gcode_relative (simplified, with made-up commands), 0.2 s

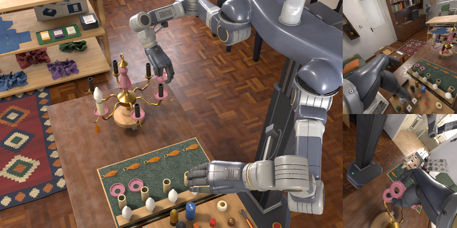R 331 -313 249, 1 0 -100, -26 97 0, 50, tips 15 14 124, 24 79 125, 6 79 125, -10 42 56, -22 41 51. L 486 309 432, -7 -41 -91, -85 50 -16, 96, tips 15 12 123, 21 -106 124, 4 -106 125, -13 -107 122, -28 -104 102. Base. Camera 830 738 1217, -32 -62 -72, -89 45 0

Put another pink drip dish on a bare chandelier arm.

T1 G91 G1 X-1.3 Y-47.7 Z0.4 A0.0 B0.5 C-3.3 S35.0
